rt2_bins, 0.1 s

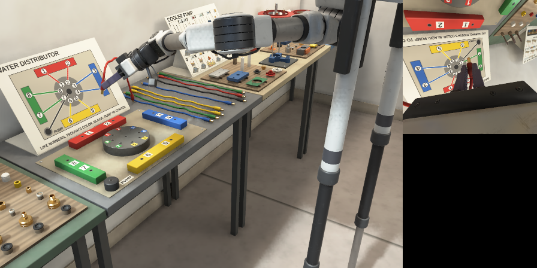R 773 438 188, 54 62 -57, -65 73 19, 12. Base. Camera -303 1047 641, 64 -61 -47, -70 -72 -2

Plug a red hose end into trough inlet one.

0 131 143 116 117 129 130 255 128 128 128
